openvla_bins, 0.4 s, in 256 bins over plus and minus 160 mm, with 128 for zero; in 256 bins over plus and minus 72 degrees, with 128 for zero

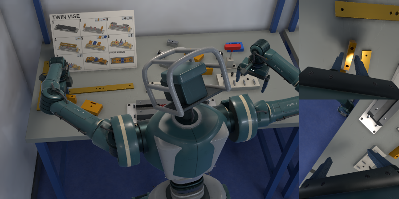R 447 -68 1691, 1 66 75, -84 -40 37, 110. L -402 -20 1827, 0 66 75, 10 -75 65, 34. Base. Camera 1409, -1 -66 -75

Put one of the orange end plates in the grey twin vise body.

128 128 128 128 128 128 255 128 134 135 128 128 128 79 128 128 128
